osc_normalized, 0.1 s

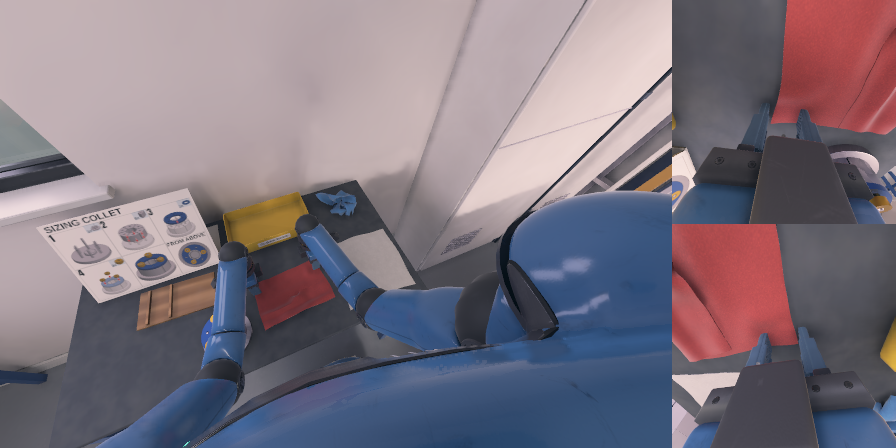R 522 -112 13, -3 0 -100, 100 7 -3, 41. L 510 114 13, -3 0 -100, -100 -1 3, 41. Base. Camera 95 -28 848, 54 -22 -81, -38 -92 0

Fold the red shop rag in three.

[-0.006, 0.002, 0.006, 0.000, 0.000, 0.000, 0.31, -0.006, 0.002, 0.000, 0.000, 0.000, 0.000, 0.30, 0.000, 0.000, 0.000]
